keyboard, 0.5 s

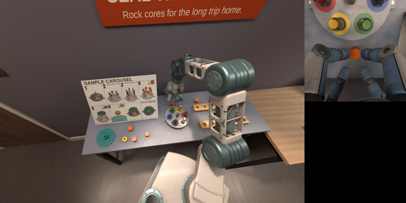R 144 639 470, 1 100 -7, -79 5 61, 36, tips 0 -28 157, 28 0 157, 0 27 157, -28 0 157. Base. Head 31 55. Camera 714, 0 82 57, 100 0 0

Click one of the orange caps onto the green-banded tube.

> f30 s2 z4 thumb 0 -2 0 index 2 0 0 middle 0 2 0 ring -2 0 0
